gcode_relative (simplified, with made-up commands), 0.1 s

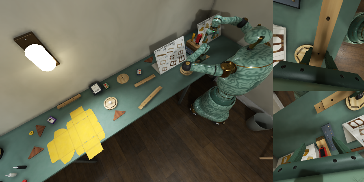R 524 -46 1032, 0 1 -100, 19 98 1, 90. L 406 170 892, 0 -1 -100, -100 -4 0, 40. Base. Camera -141 1199 1999, 48 -19 -86, -51 -85 -9

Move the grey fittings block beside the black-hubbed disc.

T1 G91 G1 X6.8 Y8.1 Z-19.5 A0.2 B0.3 C1.8 S90.0
T2 G91 G1 X0.9 Y23.7 Z1.3 A-0.3 B0.0 C0.3 S29.6
